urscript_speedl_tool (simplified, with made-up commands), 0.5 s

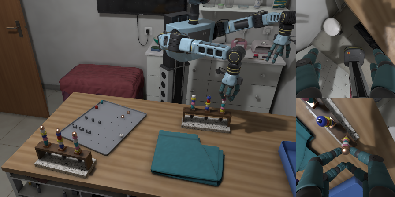R 388 614 1020, 0 100 0, 78 0 63, 11, tips 18 -14 130, 19 14 131, -19 6 128, -19 -6 128. L 727 518 1293, 0 100 0, -84 0 -55, 112, tips 19 66 131, 19 -66 131, -19 -66 131, -19 66 131. Base. Camera 1657, 0 52 86, 100 0 0

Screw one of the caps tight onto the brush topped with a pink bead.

right: speedl(in_tool([0.008, -0.024, 0.000, -0.01, 0.01, 1.34]), a=5)
right: rq_move(255)
right: set_thumb([0.000, 0.000, 0.000])
right: set_index([0.000, 0.000, 0.000])
right: set_middle([0.000, 0.000, 0.000])
right: set_ring([0.000, 0.000, 0.000])
left: speedl(in_tool([0.000, 0.000, 0.000, 0.00, 0.00, 0.00]), a=5)
left: rq_move(0)
left: set_thumb([0.000, 0.000, 0.000])
left: set_index([0.000, 0.000, 0.000])
left: set_middle([0.000, 0.000, 0.000])
left: set_ring([0.000, 0.000, 0.000])
set_base([0.000, 0.000, 0.000])
